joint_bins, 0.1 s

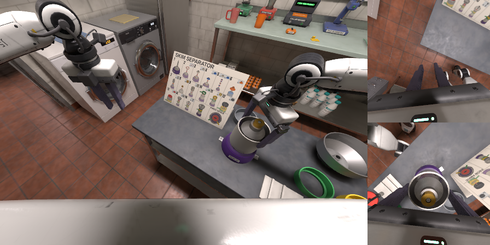R joints 108 60 -117 116 -87 76 135, 403 -278 170, 0 0 -100, 99 14 0, 123. L joints 94 51 -85 101 -87 97 -132, 468 257 249, 1 0 -100, -3 -100 0, 35. Torso joints 351. Base. Camera 143 0 590, 58 0 -81, 0 -100 0

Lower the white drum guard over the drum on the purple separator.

128 127 125 128 127 125 128 228 128 128 128 128 128 128 128 71 128 128 128 128
